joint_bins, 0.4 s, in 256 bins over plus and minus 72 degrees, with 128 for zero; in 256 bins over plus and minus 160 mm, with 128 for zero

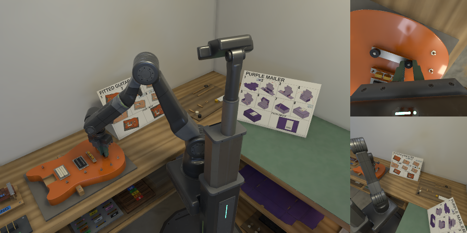R joints -70 34 93 0 54 118, 278 409 940, 0 0 -100, -75 -66 0, 19. Torso joints 453. Base. Camera -783 451 1869, 75 -31 -59, -40 -91 -4

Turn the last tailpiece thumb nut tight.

128 128 128 128 128 129 78 128 128 128 128
